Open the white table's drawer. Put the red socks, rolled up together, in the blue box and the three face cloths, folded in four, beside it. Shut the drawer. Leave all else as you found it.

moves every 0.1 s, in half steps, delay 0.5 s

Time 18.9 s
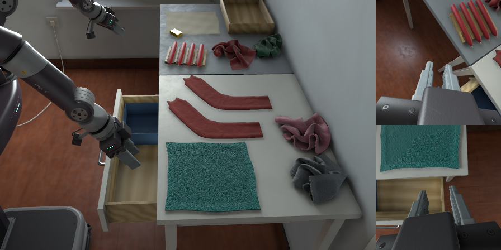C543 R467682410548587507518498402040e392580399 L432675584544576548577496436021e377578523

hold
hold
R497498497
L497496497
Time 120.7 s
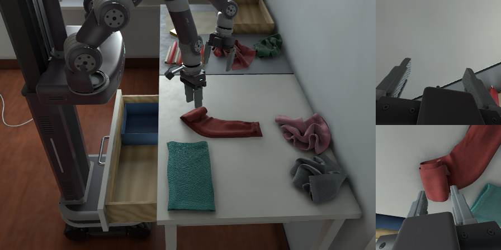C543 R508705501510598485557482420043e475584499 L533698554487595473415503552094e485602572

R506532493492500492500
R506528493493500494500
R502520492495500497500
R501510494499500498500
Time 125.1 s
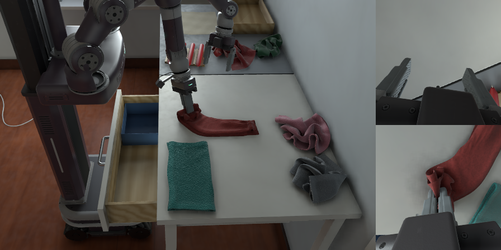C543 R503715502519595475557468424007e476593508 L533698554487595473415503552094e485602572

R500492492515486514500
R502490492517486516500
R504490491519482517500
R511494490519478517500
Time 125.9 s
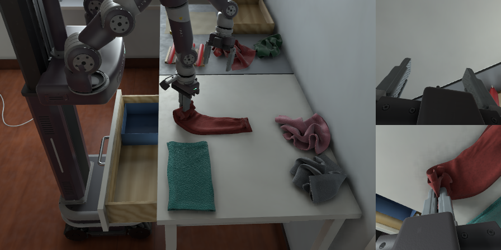C543 R500710500498600501573503431007e479586493 L533698554487595473415503552094e485602572

R521500489509476514500
R521504491505476512500
R519506490503476511500
R518508492504476509500
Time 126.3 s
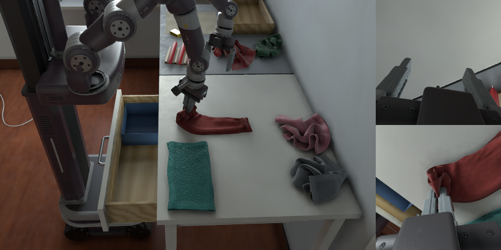C543 R503709497483598511582520446007e483589487 L533698554487595473415503552094e485602572

R520510493504478507500
R516508494502482507500
R511506497501486504500
R504504499500492502500
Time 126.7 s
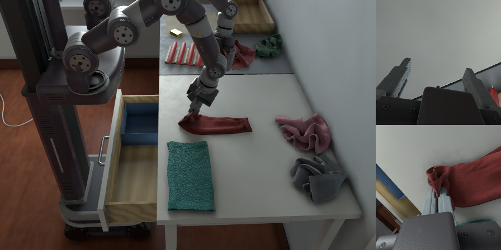C543 R508711495469594512588533466007e490598484 L533698554487595473415503552094e485602572

R500502500500496500500
hold
hold
hold
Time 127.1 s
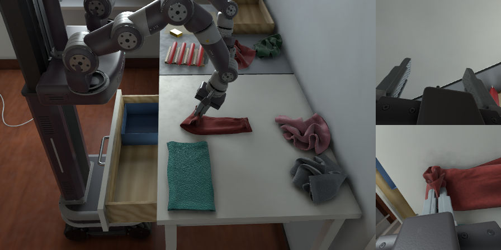C543 R513713493461592509590540480007e493604484 L533698554487595473415503552094e485602572

hold
hold
hold
hold
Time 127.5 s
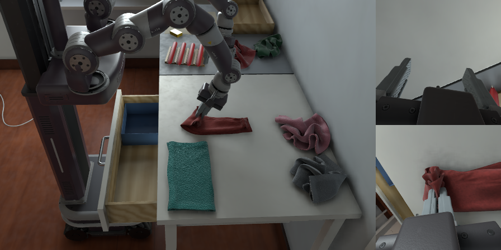C543 R513713493460592508590540483007e494605485 L533698554487595473415503552094e485602572

R502498499500498500500
R505496495500496498500
R510496492499494496500
R514496491498492493500
R516498494498490493500
R518500494499490494500
R518502494500490492500
R515504496500490492500
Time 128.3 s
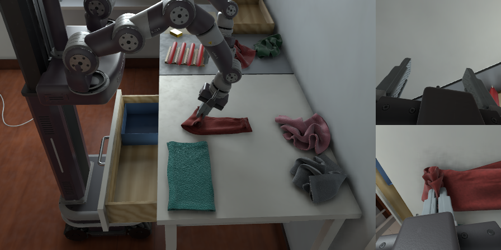C543 R514713492461592507591539484007e494605484 L533698554487595473415503552094e485602572

R511504497499492494500
R509504498499496496500
hold
hold
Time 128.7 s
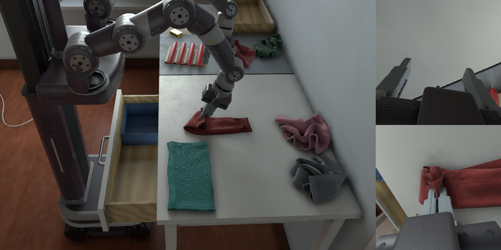C543 R519713491466594503594534491007e494606485 L533698554487595473415503552094e485602572

hold
hold
R509492498500498490523
R519488496499496479540
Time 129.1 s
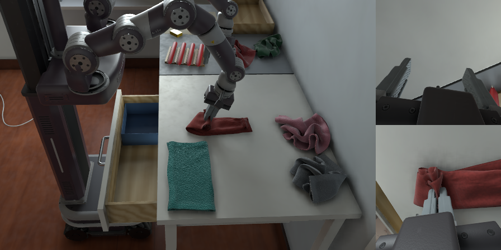C543 R521714490469595502595531495007e494606485 L533698554487595473415503552094e485602572

R523490497499496477540
R523494499499496479514
R525496500499496479500
R525498500498496481500
R527500500500498484500
R525502500499498485500
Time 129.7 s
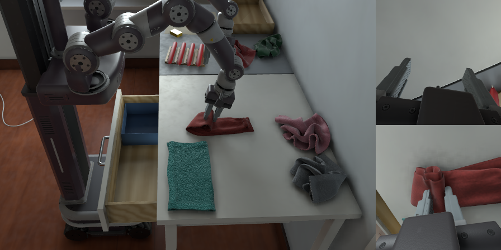C543 R524713490476597501597524496039e493603485 L533698554487595473415503552094e485602572

R521500499498498489500
R515498499500498492500
R508488500
R504478501
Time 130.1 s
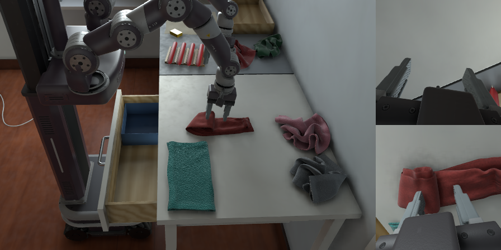C543 R530713490491600500600509499053e491600485 L533698554487595473415503552094e485602572

R500474500
R498476500500500498500
R496478499
R494480501499500498500
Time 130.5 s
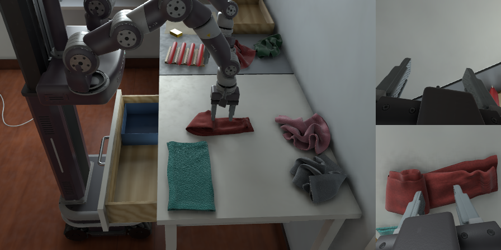C543 R534713490499600500600501500053e491601485 L533698554487595473415503552094e485602572

R490482500499500496500
R485484501
R484484500501500496500
R480486499501500496500
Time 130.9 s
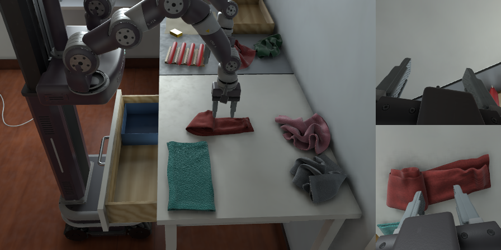C543 R535708490501600500600499500053e489597485 L533698554487595473415503552094e485602572

R478486499499500496500
R474486498
R471488499500500498500
R472492497500500498500
